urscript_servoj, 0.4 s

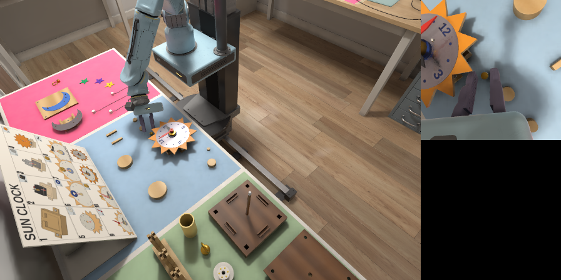R joints -56 46 -28 113 -45 -44 -121, 514 391 833, 35 61 -71, 86 -50 0, 22. Torso joints 461. Base. Camera 696 1041 1525, -36 -50 -79, -76 65 -6
servoj([-0.9762, 0.8020, -0.4902, 1.9653, -0.7868, -0.7686, -2.1113])
rq_move(177)
set_torso([0.461])
set_base([0.000, 0.000, 0.0000])

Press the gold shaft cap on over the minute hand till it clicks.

servoj([-0.9898, 0.8282, -0.4864, 1.9694, -0.7327, -0.7810, -2.1417])
set_base([0.000, 0.000, -0.0002])
